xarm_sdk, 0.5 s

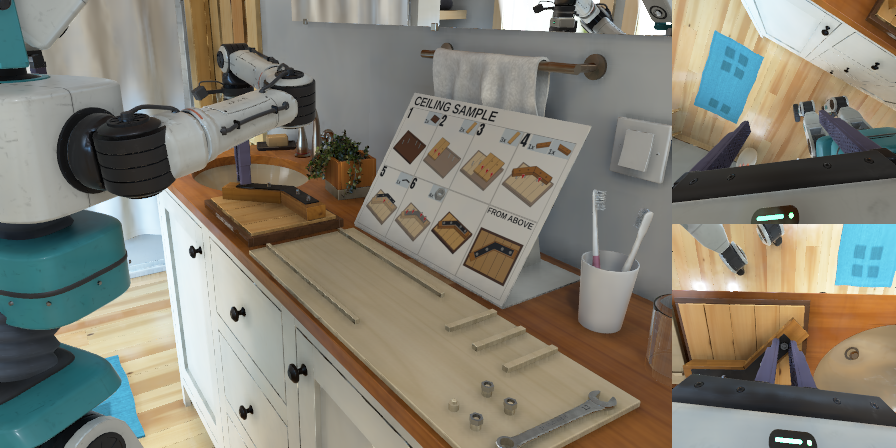R 535 -67 76, 0 0 -100, 67 74 0, 19. L 290 300 223, 0 0 -100, 0 -100 0, 128. Base. Camera -497 -796 439, 84 41 -36, 43 -90 -1
right.set_servo_cartesian([535.1, -66.6, 75.9, -179.9, 0.0, 137.8])
right.set_gripper_position(124)
left.set_servo_cartesian([290.3, 299.7, 223.0, 179.7, -0.1, 0.2])
left.set_gripper_position(850)
base.move(0.0, 0.0, 0.0)

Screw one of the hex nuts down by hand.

right.set_servo_cartesian([535.1, -66.6, 75.5, -179.8, 0.0, 140.1])
right.set_gripper_position(97)
left.set_servo_cartesian([290.2, 299.8, 222.8, 179.7, -0.1, 0.2])
